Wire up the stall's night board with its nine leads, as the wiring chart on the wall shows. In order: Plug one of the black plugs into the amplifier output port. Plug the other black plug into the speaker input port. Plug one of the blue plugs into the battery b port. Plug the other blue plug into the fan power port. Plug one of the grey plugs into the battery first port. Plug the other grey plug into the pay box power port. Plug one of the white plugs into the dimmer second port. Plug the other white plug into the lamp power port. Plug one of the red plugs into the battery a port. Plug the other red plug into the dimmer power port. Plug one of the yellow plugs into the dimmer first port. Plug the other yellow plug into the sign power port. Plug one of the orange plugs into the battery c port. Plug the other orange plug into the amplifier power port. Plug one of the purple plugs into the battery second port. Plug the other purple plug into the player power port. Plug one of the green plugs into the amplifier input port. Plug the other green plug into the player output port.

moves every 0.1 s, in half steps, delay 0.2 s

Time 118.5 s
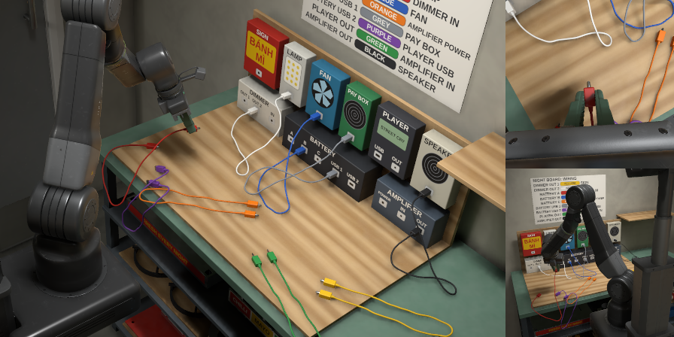C539 R488808664539592511527500404015e436688602

R611470493500470500500
R613480499500474500500
R614494507500476498500
R614508513500478498500
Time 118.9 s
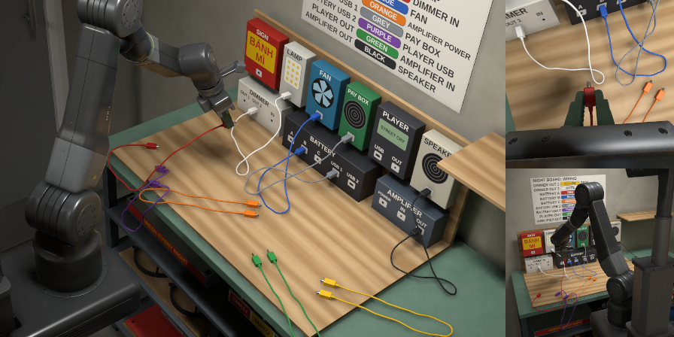C539 R512800662535592520549500413015e446687596

R605528519502482498500
R592550524502486500500
R570574529500490500500
R546592533
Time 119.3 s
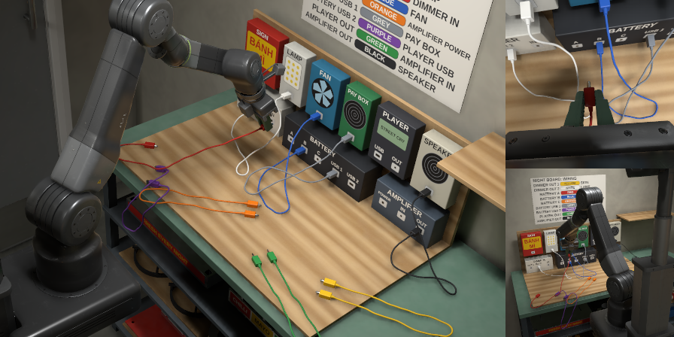C539 R537805665532591525561500421015e460694601

R525590539
R511574549
R500550547
R494528536
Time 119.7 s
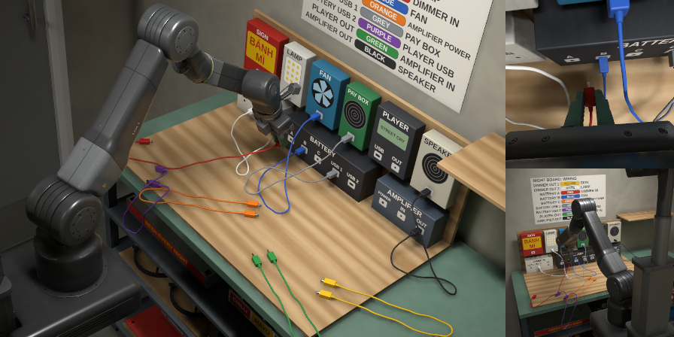C539 R546824674531592525564500423015e473709612

R494512520
R495502507
hold
R500498498
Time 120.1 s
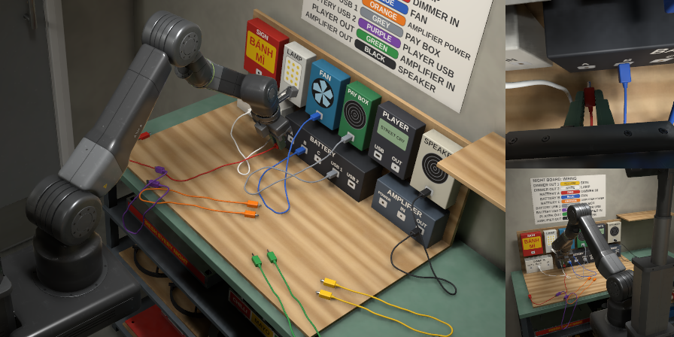C539 R546830681531592526564500423015e474716619

hold
hold
hold
hold
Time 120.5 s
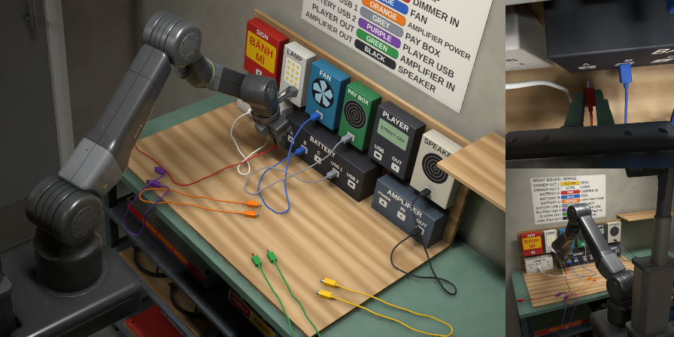C539 R546830681531592526564500423015e474716619

hold
R507498505502498498500
R515498513
R517498513
R514498509
R515498511
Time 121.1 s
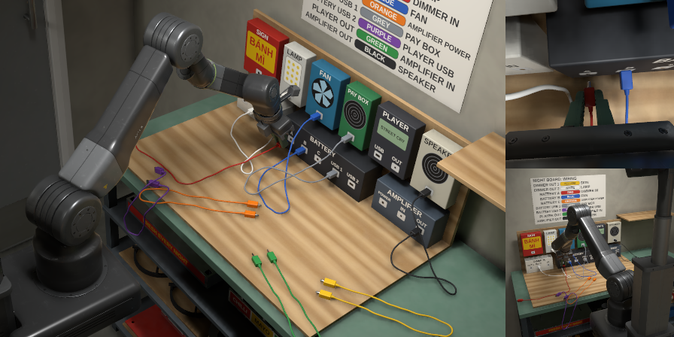C539 R548830683532591526565500424015e475718620

R518498514
R518500514
R518500514
R515500513
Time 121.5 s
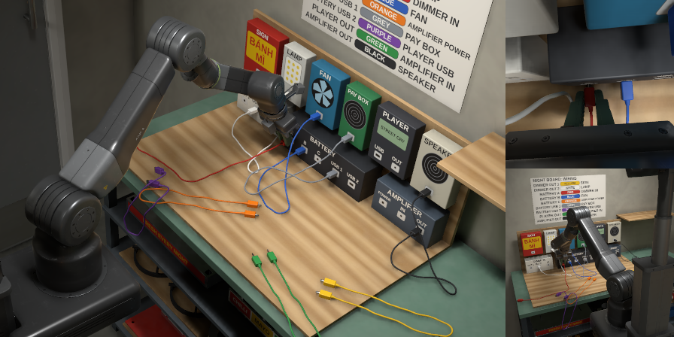C539 R551830685531592526565500424015e477720621

hold
R505498503
R500498500
R500498498
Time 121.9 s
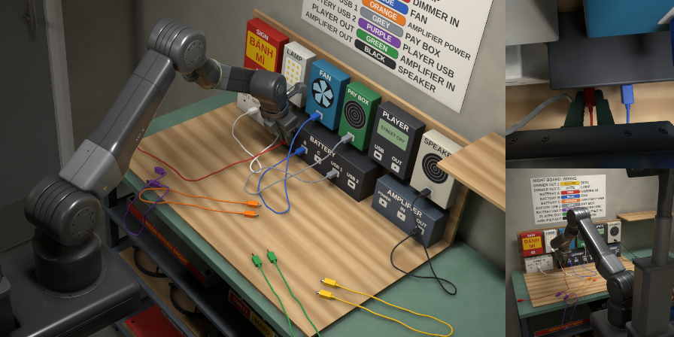C539 R552830686531592526564500424015e477722622

hold
hold
R500498498
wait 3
R500498498500500500513
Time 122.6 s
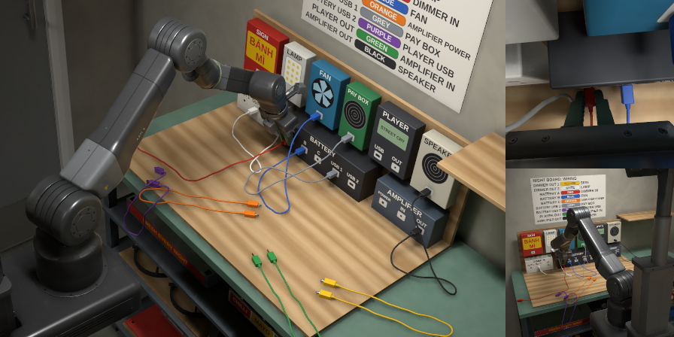C539 R552830686531591526565500424015e477721622

hold
hold
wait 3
R495492495
R485478487
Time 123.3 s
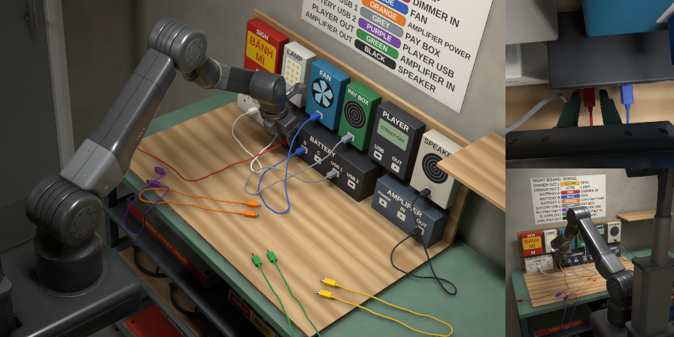C539 R552830686531591526565500424028e477721621

R475456479
R467426473
R465404471
R464392475
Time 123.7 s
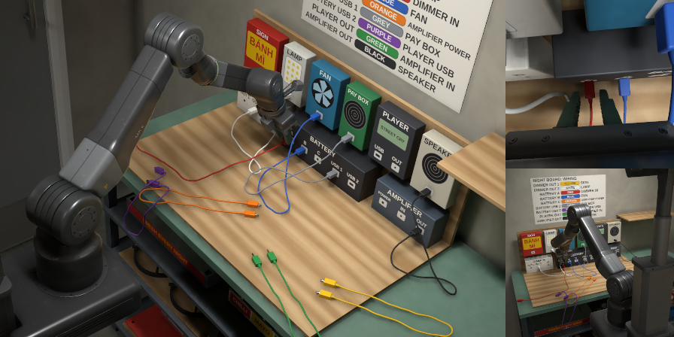C539 R549825683531591526565500424028e474716619

R454404486500494500500
R425442503500482500500
R401480516500472500500
R391510527500468500500
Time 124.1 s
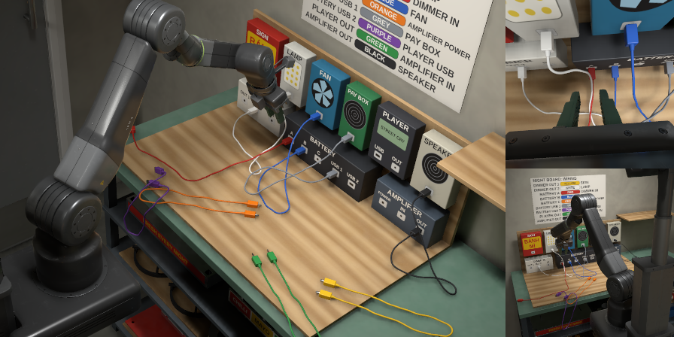C539 R540804679531591527566500425028e464701609

R388528530500468500500
R388534530498468502500
R388532530500466502500
R388532530500466500500
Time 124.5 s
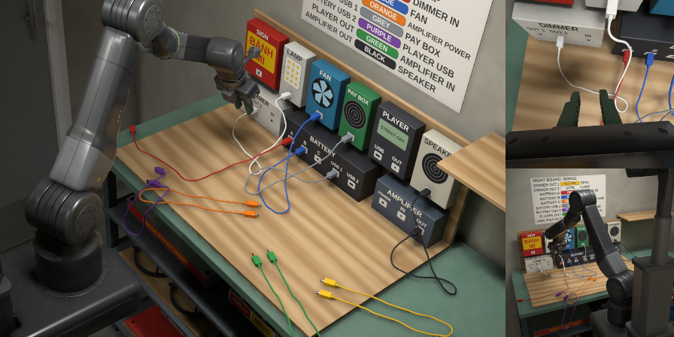C539 R517805684525591534581499442028e454696608

R387532528500466500500
R387534528500466502500
R389534527500468502500
R389534527500468502500
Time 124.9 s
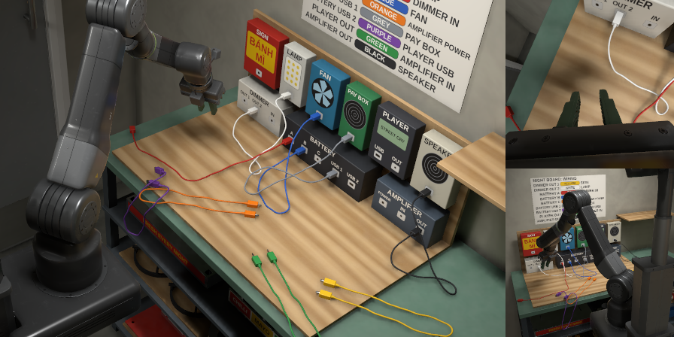C539 R492812691515591538594499465028e445696611

R387532528500466500500
R387530528500466500500
R393530526500468502500
R409528523500472502500
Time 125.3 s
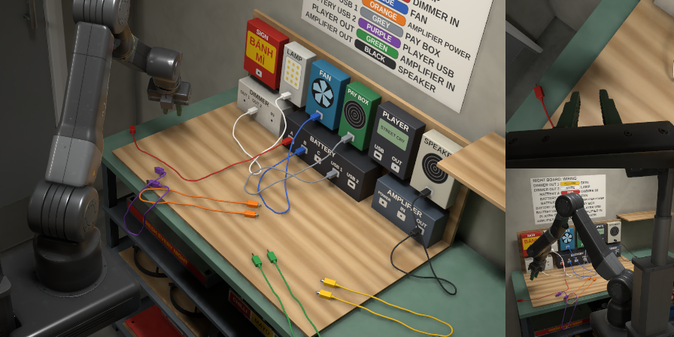C539 R467820698505591541599499490028e436698617

R426520517500478502500
R449514510500484500500
R470506505500490500500
R488500501
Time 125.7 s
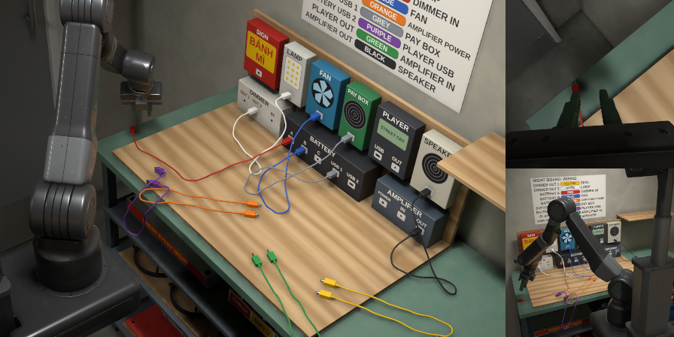C539 R446827704496591540599500511028e429702622

hold
R500498498
hold
R498502498
R496512499500498500500
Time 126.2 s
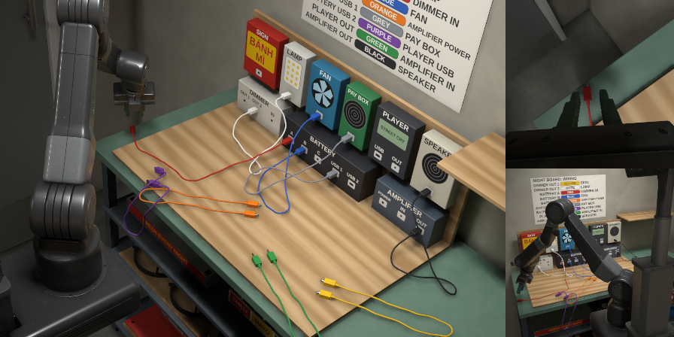C539 R442828704494591540599500515028e427703623

R494524499
R492538500502496500500
R492544500
R496544499500498500500
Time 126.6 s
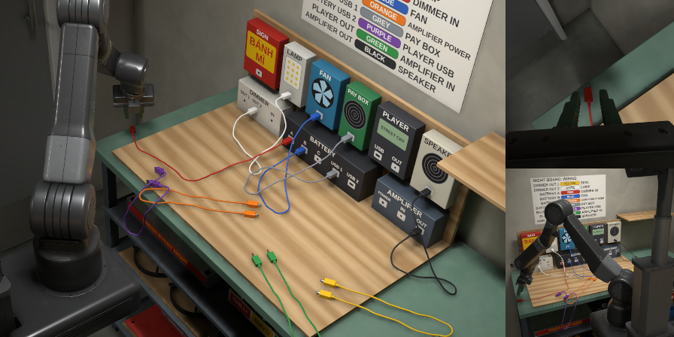C539 R441831705494592540599500516028e427705625

R498536498
R499526496
R499514496
hold
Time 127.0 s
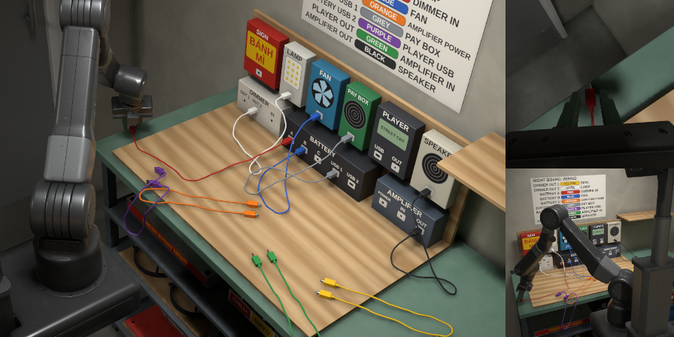C539 R440840705493591540598500518028e427710631

hold
hold
R502498498500500500472
hold
hold
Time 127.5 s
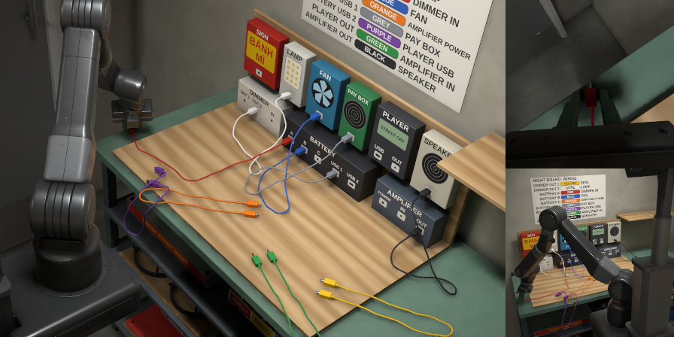C539 R440842705493591540598500518028e427712632

hold
hold
hold
R503492497
R518476496
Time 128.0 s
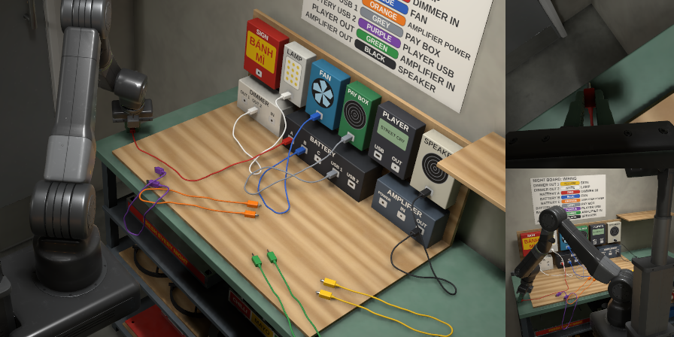C539 R440843705493591540598500518015e427712632

R536456496
R556432495502504502500
R572414500502508502500
R579406505502510500500
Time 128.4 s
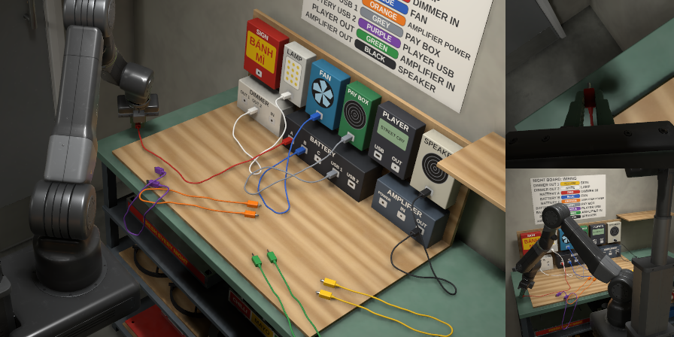C539 R446836705493591540598500518015e429709629

R580406510502514500500
R581408514502520500500
R586410515502524500500
R591414512504526499500
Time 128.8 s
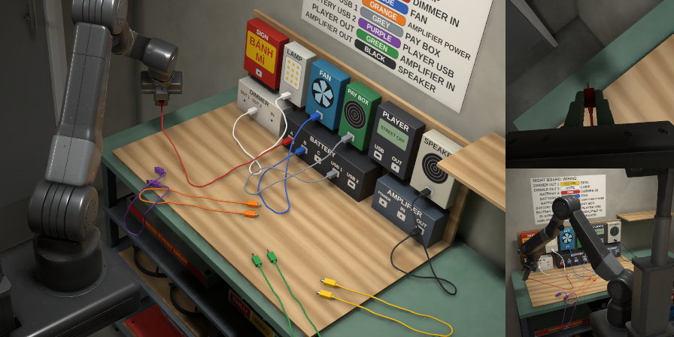C539 R463815707496591542600500508015e436700619

R596420509506532499500
R601424504508538498500
R606428496508540498500
R608432488508544498500
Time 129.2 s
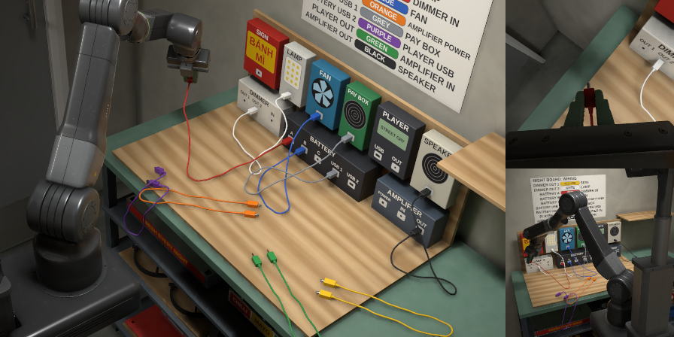C539 R484797710506589545599500485015e442697613

R608438480507548496500
R610454469507554494500
R597488457507554494500
R569546452507546494500
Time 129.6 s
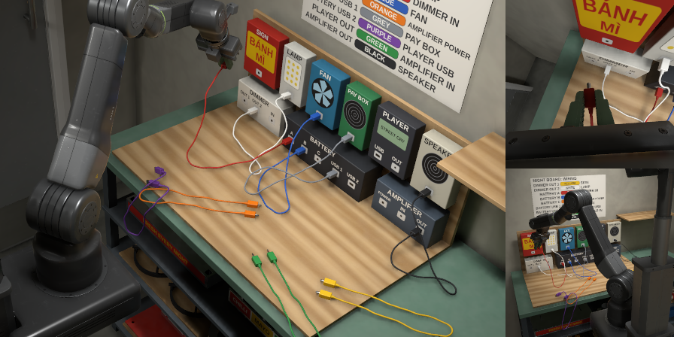C539 R508783707524586544588500452015e447695610

R543594455505534495500
R528616469503524495500
R523620484502516498500
R520618499
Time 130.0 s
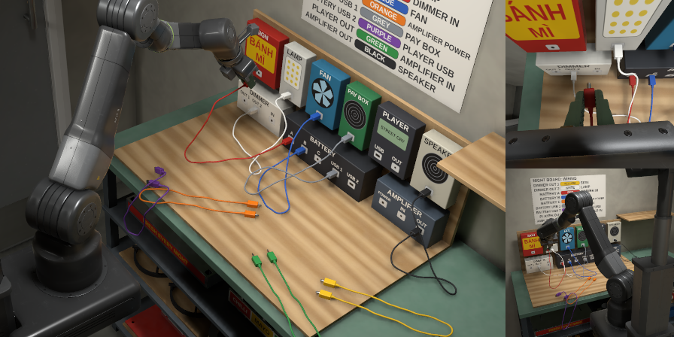C539 R523796698540584537568500427015e452698611

R523612511500502500500
R527594520
R528570522
R522542517
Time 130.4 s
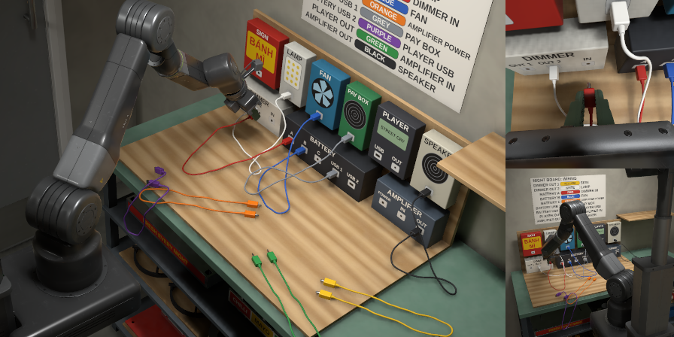C539 R528821699542583535564500423015e460710622

R515522511
R507508503
hold
hold
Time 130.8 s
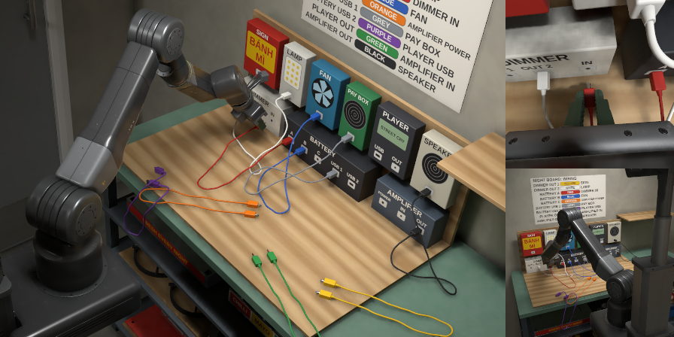C539 R533831703542583535564500423015e465720628

R507496505
R515496513
R517498513
R514500509
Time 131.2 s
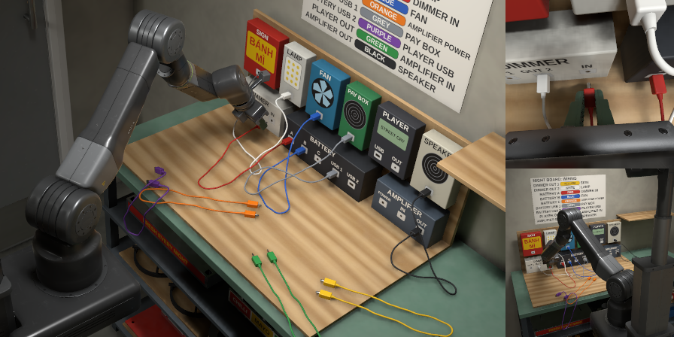C539 R534830704542583535564500423015e465721629

R514498509
R517496513
R517496513
R518498514502500500500
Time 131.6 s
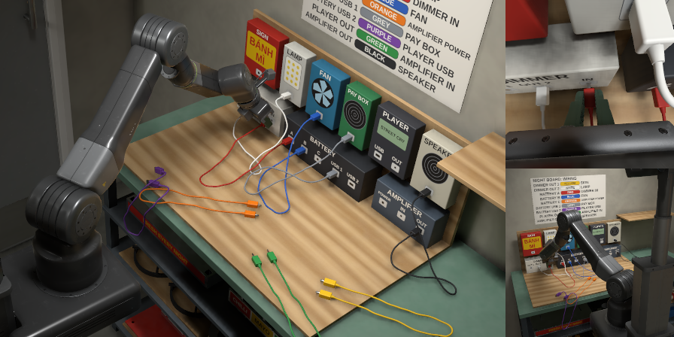C539 R537830706542584535564500423015e467724630

R515498513
hold
R505496503
R500496498
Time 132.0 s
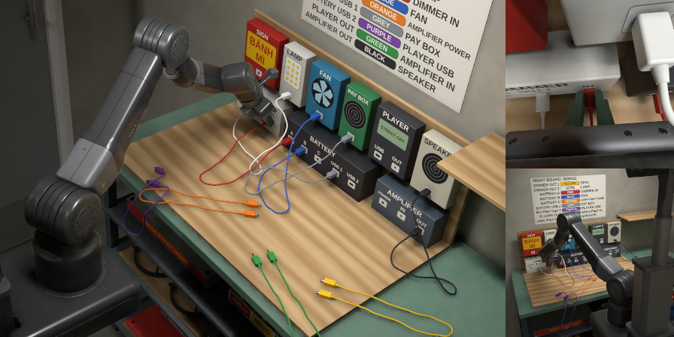C539 R539830708542584534564500423015e468726631

R497496497
hold
hold
R500496498500500500513
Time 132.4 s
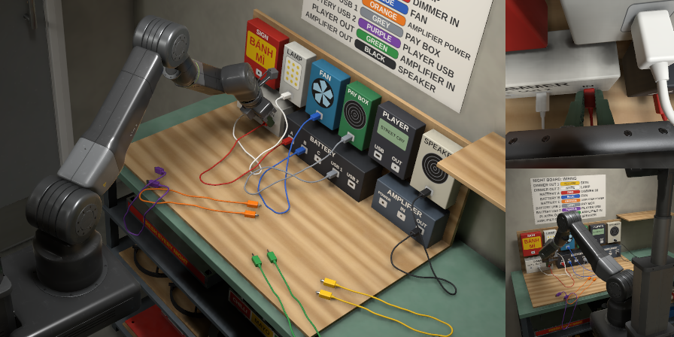C539 R539831708542584535564500423015e467725631

hold
hold
hold
hold
hold
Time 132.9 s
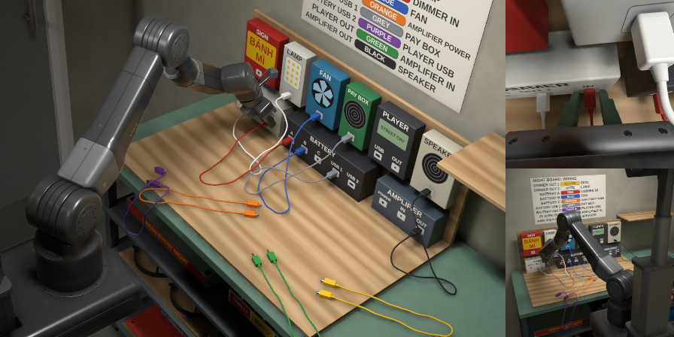C539 R539830708542584535564500423028e467725631

R494490491
R484476483
R474450477
R467420471
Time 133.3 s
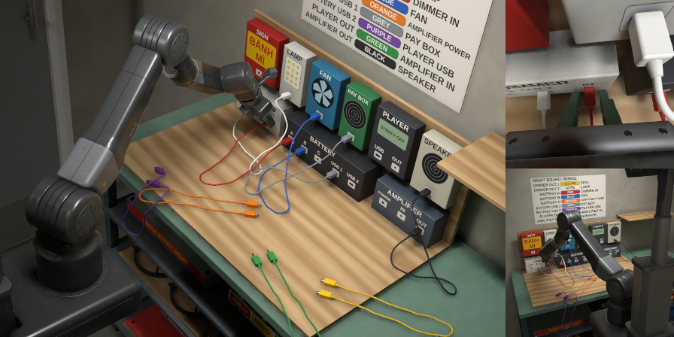C539 R538829707542584535564500423028e467724630

R466398467
R474390467500498500500
R487404454500488500500
R504430425498474502500
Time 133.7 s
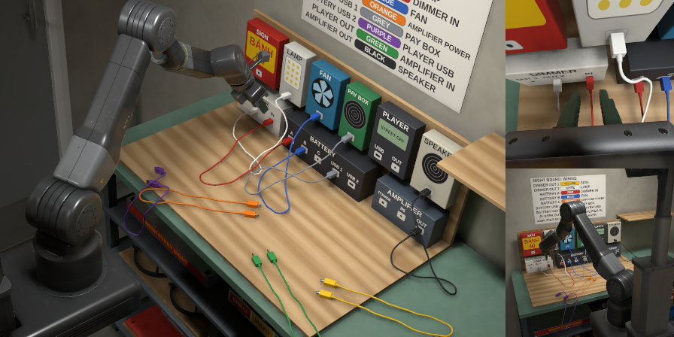C539 R531811701542583536564500424028e461711622

R517462404497464503500
R525494394497458503500
R529516391497454503500
R531520391497454503500
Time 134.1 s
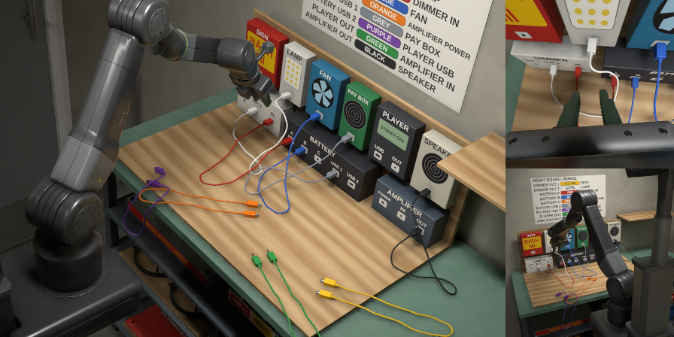C539 R532798684533584543579500439028e458697607

R530520389496454501500
R530520389496452501500
R528520389496452501500
R528520389496454501500
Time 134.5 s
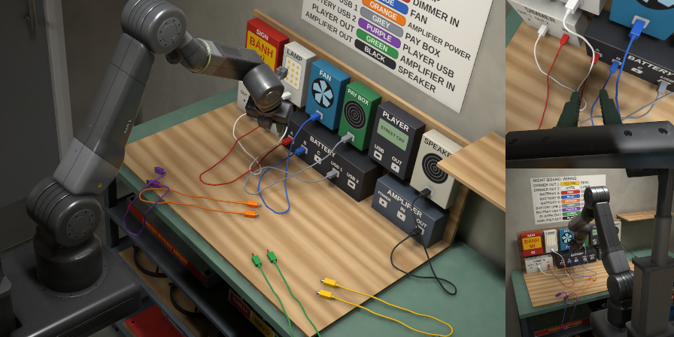C539 R539803659515586549595500470028e467693594

R528520389496454499500
R530522387496454499500
R530522387494454499500
R530520387496454499500
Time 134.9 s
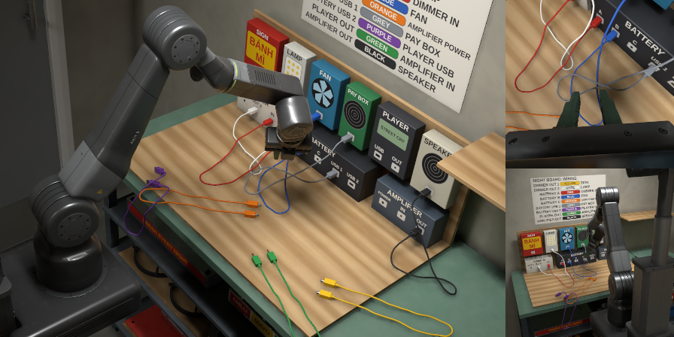C539 R546808635498587550600500505028e478695583

R530520387496454499500
R530522387496454499500
R530522387496454499500
R530520387495454497500
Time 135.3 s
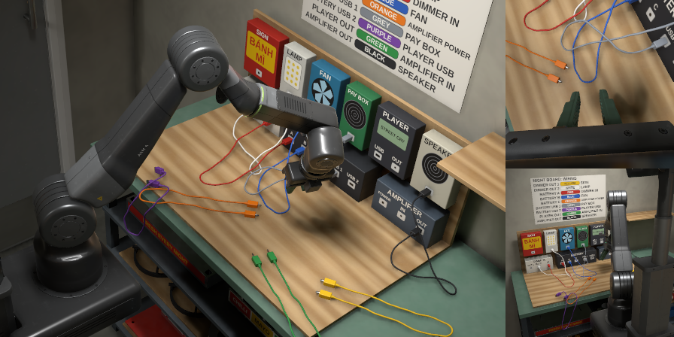C539 R553812609481588543592500540028e490701575

R530520387495454497500
R530522387497454497500
R530522387497454497500
R532520386497454497500
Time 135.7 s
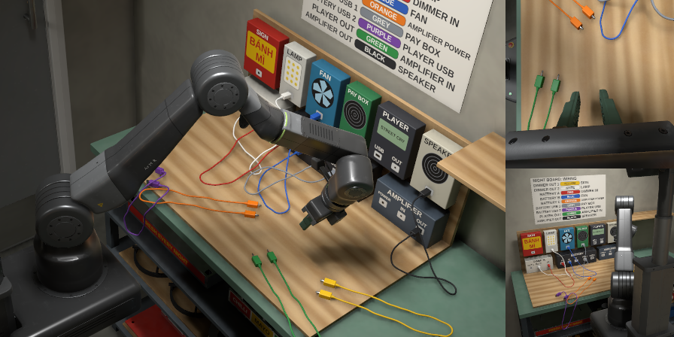C539 R560817584469590532572500569028e501709567

R529518395497458497500
R526516408497464497500
R519512430497472497500
R512508452498480498500
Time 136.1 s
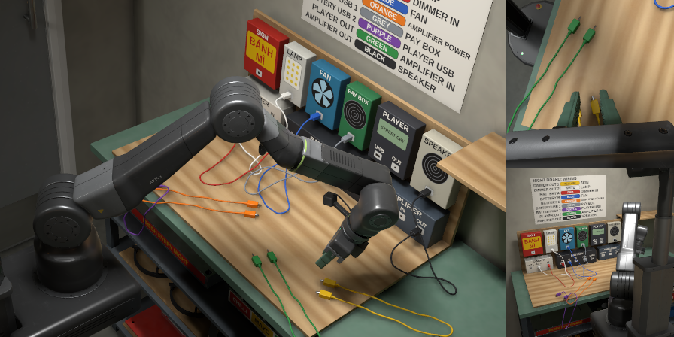C539 R567822559462590520546500589028e510718558

R504504474498488498500
hold
R498498500
hold
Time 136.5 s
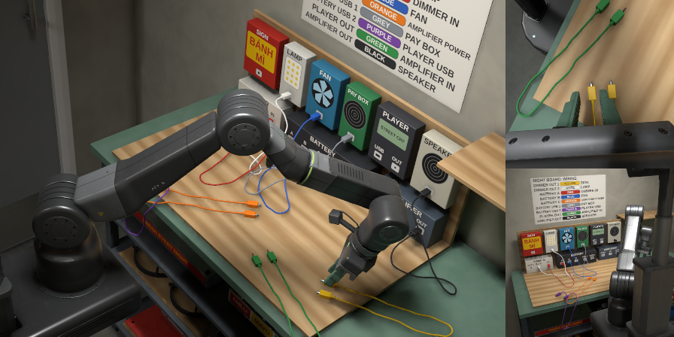C539 R570824550461591513533500594028e514722555

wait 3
R497498503
hold
R497498503
hold
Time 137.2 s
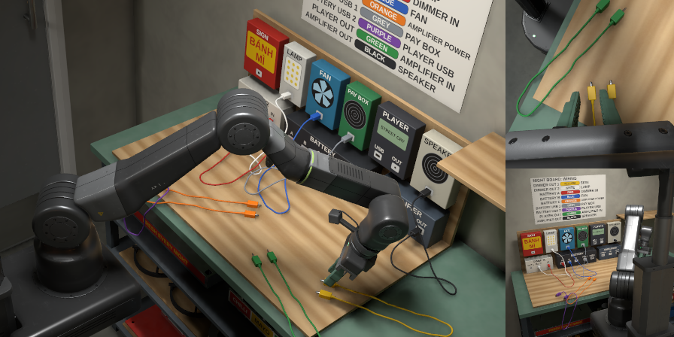C539 R570824550461591513533501594028e513722555

hold
R496508501
R496522501
R494536501
R494544501502500500500
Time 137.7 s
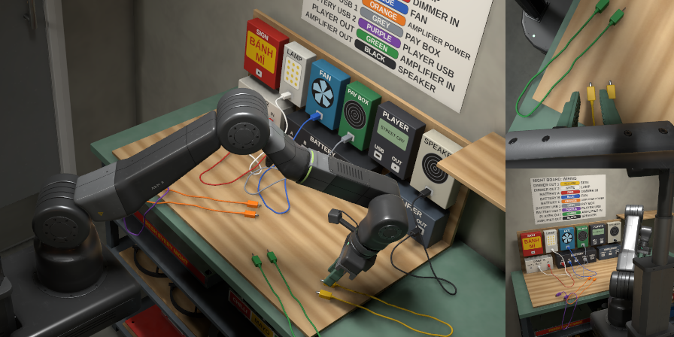C539 R570825551461591513533501594028e514722555

R497546503
R496540501
R496528501
R496516501
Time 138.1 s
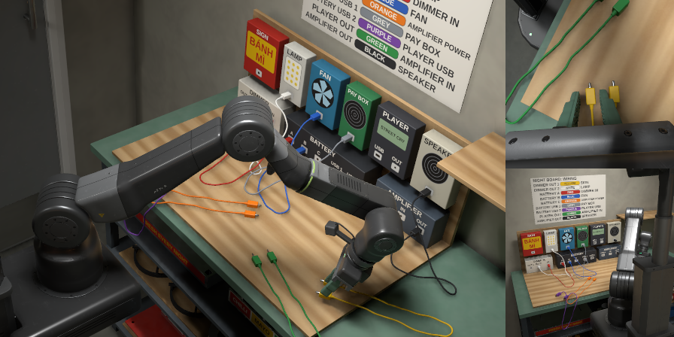C539 R569834551461591514533500594028e517727555

R498506500
hold
hold
R498498500500500500472
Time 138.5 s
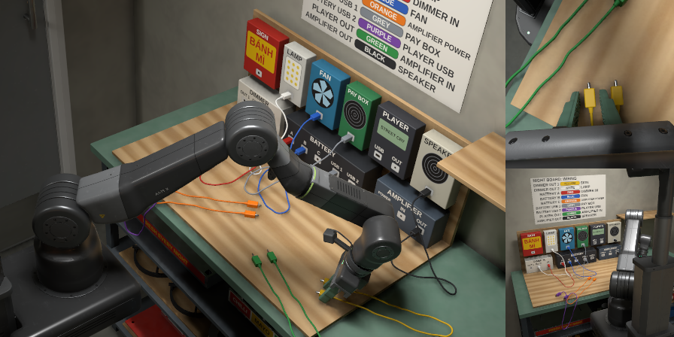C539 R569839551461591514533500594028e518729555

hold
hold
hold
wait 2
R496496501
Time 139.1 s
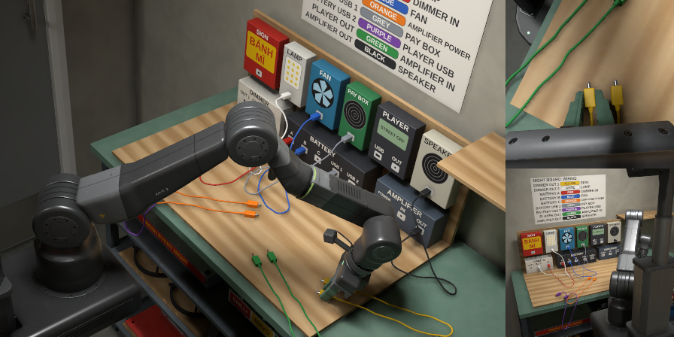C539 R569839551461591514533500594015e518730555

R495478503500502498500
R492454510500506498500
R478430532497518497500
R465416553497530495500
R453416572496540493500
